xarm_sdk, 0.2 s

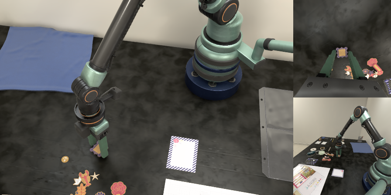R 430 28 19, 0 0 -100, -16 99 0, 41. Camera 580 477 766, -36 -53 -76, -83 56 0
arm.set_servo_cartesian([430.3, 28.1, 19.1, 180.0, -0.2, -170.6])
arm.set_gripper_position(433)

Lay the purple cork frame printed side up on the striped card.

arm.set_servo_cartesian([412.0, 52.6, 21.1, 180.0, -0.2, -167.6])
arm.set_gripper_position(413)
